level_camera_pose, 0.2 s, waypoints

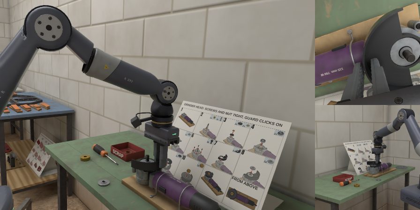R 26 305 704, 2 100 1, -65 1 76, 14. Camera 411, 1 17 98, 100 -6 0
R506576426502600501435501576014

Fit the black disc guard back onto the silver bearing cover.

R506576426502600501435500576020
